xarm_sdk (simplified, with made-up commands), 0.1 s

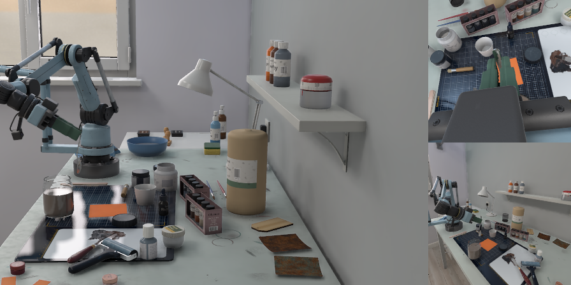R 430 67 1007, -15 84 -52, 98 18 0, 8. Camera 1924 546 1315, -98 -7 -21, -7 100 1
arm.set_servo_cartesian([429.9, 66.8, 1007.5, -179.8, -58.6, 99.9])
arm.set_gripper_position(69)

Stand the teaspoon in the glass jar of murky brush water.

arm.set_servo_cartesian([448.1, 43.3, 1001.9, -180.0, -50.1, 100.1])
arm.set_gripper_position(1)
